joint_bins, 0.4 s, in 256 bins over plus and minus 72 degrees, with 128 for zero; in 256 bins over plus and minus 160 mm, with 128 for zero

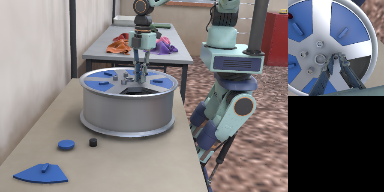R joints -84 55 -71 119 64 59 103, 390 213 209, 0 0 -100, -83 56 0, 18. Torso joints 384. Base. Camera 380 1481 567, -1 -94 -33, -100 -1 5

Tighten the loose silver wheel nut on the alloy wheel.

129 126 130 128 127 126 119 56 128 128 128 128
